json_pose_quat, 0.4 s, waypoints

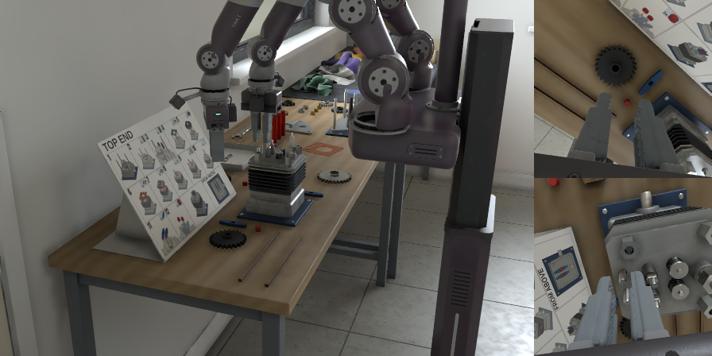R 391 41 197, 0 0 -100, -100 0 0, 17. L 417 264 218, -1 0 -100, 50 -87 0, 26. Base. Camera -159 1514 694, 32 -88 -36, -94 -34 0
{"right": {"position": [0.391, 0.041, 0.197], "rotation": [0.001, 0.708, -0.706, 0.000], "gripper": 0.017}, "left": {"position": [0.417, 0.264, 0.218], "rotation": [0.000, 0.967, 0.256, -0.005], "gripper": 0.026}, "base": [0.000, 0.000, 0.000]}

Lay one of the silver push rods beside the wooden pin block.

{"right": {"position": [0.392, 0.041, 0.171], "rotation": [0.000, 0.708, -0.706, 0.000]}, "left": {"position": [0.417, 0.264, 0.219]}}
